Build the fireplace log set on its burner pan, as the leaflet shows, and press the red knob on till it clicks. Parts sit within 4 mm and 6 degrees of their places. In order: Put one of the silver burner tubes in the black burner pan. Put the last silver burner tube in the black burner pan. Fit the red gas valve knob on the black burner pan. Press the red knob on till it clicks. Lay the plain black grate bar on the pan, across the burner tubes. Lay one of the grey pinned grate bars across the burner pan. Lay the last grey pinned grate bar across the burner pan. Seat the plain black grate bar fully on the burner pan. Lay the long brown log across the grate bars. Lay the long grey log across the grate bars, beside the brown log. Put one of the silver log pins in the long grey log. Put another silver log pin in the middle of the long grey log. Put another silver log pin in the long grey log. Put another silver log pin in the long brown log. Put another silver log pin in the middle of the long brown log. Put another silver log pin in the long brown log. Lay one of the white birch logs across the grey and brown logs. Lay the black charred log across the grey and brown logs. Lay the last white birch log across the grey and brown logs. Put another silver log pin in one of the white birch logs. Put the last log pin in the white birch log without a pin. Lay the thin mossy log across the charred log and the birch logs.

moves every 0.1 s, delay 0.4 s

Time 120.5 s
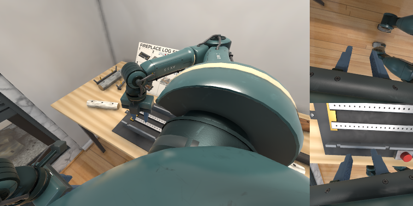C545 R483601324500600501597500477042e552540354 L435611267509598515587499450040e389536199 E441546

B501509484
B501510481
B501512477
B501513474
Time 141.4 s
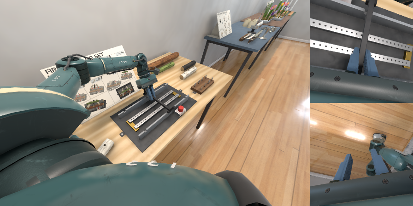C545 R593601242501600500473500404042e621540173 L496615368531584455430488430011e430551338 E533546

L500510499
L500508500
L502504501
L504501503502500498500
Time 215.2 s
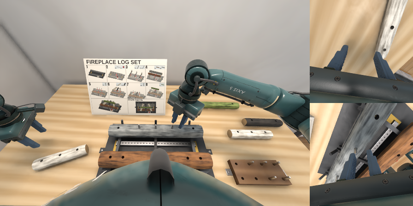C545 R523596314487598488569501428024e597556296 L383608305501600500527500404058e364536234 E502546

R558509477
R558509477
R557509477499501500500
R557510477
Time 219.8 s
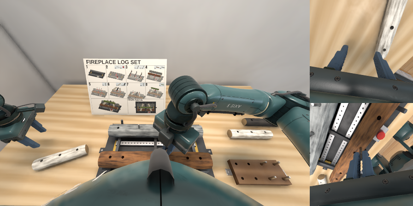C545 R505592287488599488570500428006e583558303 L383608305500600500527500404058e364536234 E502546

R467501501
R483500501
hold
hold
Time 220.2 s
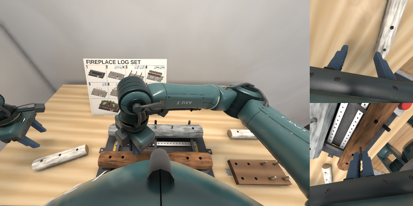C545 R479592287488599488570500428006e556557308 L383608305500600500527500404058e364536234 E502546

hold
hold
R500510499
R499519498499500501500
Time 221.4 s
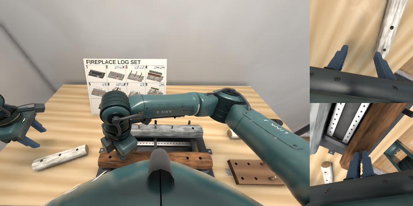C545 R469602286486598488570501428006e550561307 L383608305500600500527500404058e364536234 E502546

R500502500500500499514
hold
hold
hold
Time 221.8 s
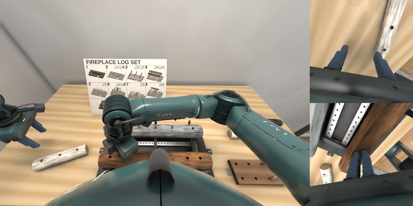C545 R470604286486598488570501428006e550562307 L383608305500600500527500404058e364536234 E502546

R501491500
R502477500
R514472504500500501504
R534479509499500501500
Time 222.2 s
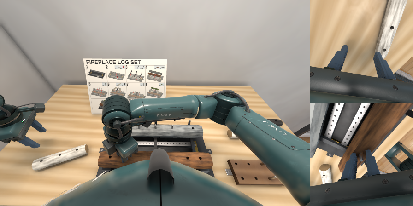C545 R470605286487598488570500428020e550562307 L383608305500600500527500404058e364536234 E502546

R551489513498501501500
R559498514
R562503512499500501500
R562505508498500501500
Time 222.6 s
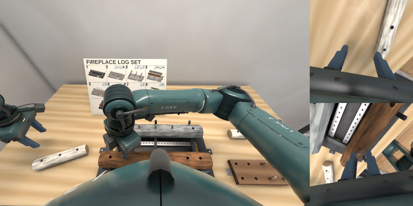C545 R474596287486598488570501428024e552558308 L383608305501600500527500404058e364536234 E502546

R563506503498500501500
R563506498498500501500
R564506495
R563506492498500501500
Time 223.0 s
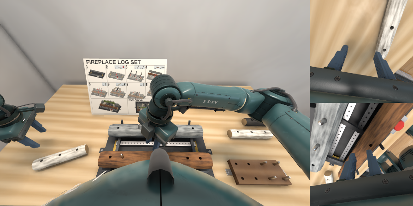C545 R499595293484598486569501428024e577558305 L383608305501600500527500404058e364536234 E502546

R562506489
R562506487498500501500
R561506485
R561505484498500501500
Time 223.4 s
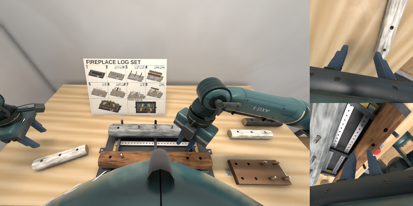C545 R526598292482597484569501427024e605558290 L383608305501600500527500404058e364536234 E502546

R561505484498500501500
R561505484498500501500
R561506484499500501500
R561507484499500501500
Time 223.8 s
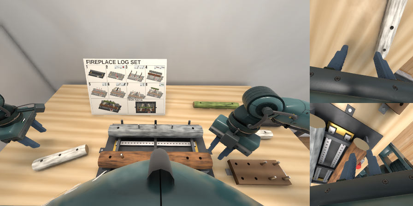C545 R553600286481597483569501427024e627551263 L383608305501600500527500404058e364536234 E502546

R560508485499500501500
R560511485499500501500
R551514487499500501500e495488477
R535516491e497496491
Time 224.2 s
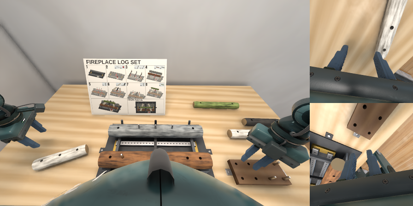C545 R579603280479596481568501427024e634537234 L383608305501600500527500404058e364536234 E502546

R519513496e499499499
R507506498
hold
hold
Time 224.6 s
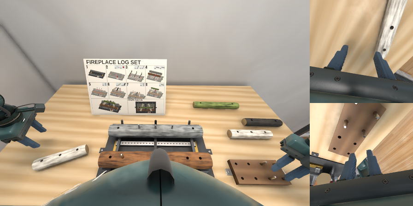C545 R602608274477595479568501427024e632527218 L383608305500600501527500404058e364536234 E502546

hold
hold
hold
R499500501
hold
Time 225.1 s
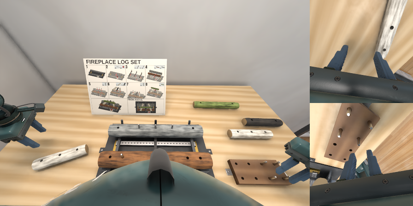C545 R605610273477595479568500427024e631526218 L383608305500600500527500404058e364536234 E502546

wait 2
R500513501499499500500
R501526502499498500500
R501530501
R500525500500499500476
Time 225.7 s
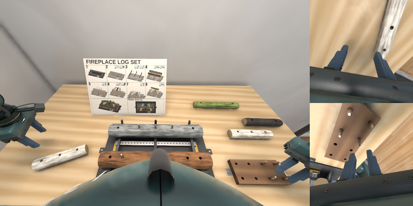C545 R605610273477595479569500427024e632526218 L383608305500600500527500404058e364536234 E502546

R500514500
hold
R500500500
hold
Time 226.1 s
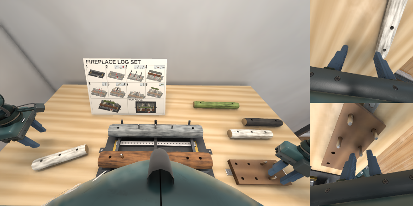C545 R605620273477595478570500428024e633529222 L383608305500600500527500404058e364536234 E502546

hold
R500498500
R500486500
R498472500
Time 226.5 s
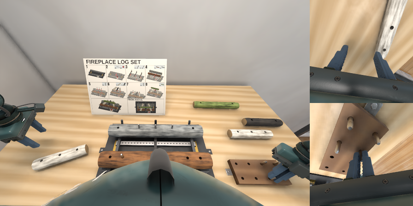C545 R605622274478595478570500429007e633530224 L383608305500600500527500404058e364536234 E502546

R491462501
R480458502
R468462503
R457469504
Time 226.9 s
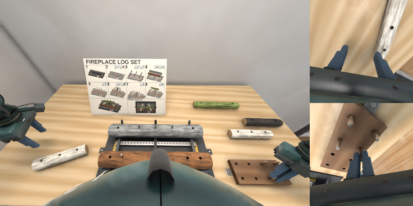C545 R605618274478595478570500429006e633529223 L383608305500600500527500404058e364536234 E502546

R450478505
R446484506
R443489507
R442492507
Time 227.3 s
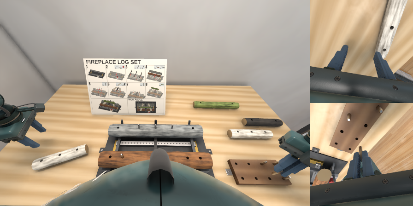C545 R595602275478595478570500429006e632526219 L383608305500600500527500404058e364536234 E502546

R441494507e495531560
R441494507500500500500
R442493507
R441493506
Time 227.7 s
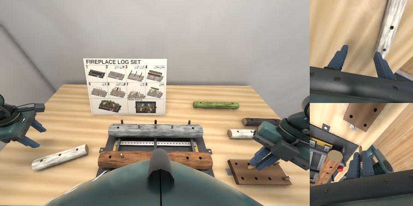C545 R571595277478595478570500429006e634535231 L383608305500600500527500404058e364536234 E502546

R441493507
R440494507
R441495507
R440495507
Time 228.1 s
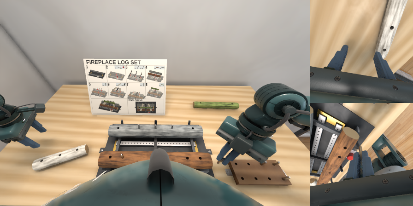C545 R546593280478595478570500429006e628549259 L383608305500600500527500404058e364536234 E502546

R441498507
R445501507e446500533
R459506505e461500520
R473510503e476505509
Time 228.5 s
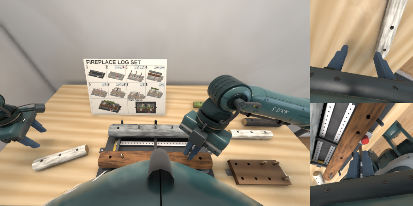C545 R521590283478595477570500429006e608557287 L383608305500600500527500404058e364536234 E502546

R488508502
R496503501 L500500500
hold
hold
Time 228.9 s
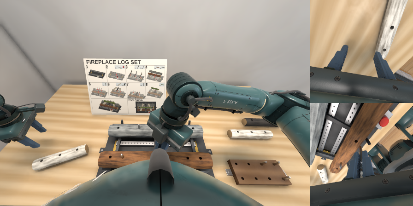C545 R500591285478595477570499429006e586558302 L383608305500600500527500404058e364536234 E502546

hold
hold
R501500500
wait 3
R500510500501501500500
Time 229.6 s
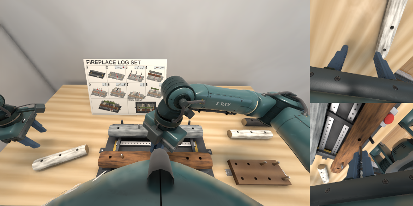C545 R498593286477595477570500429006e583559303 L383608305500600500527500404058e364536234 E502546

R500519501
R500521500
R500518500
R500516500
R500515500
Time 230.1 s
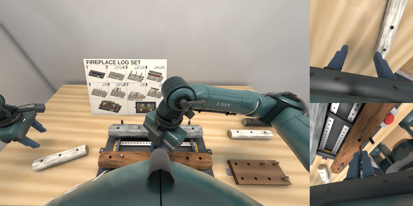C545 R498594286477595478570501428006e584560302 L383609305500600500527500404058e364536234 E502546

R500509500
R500503500
hold
hold
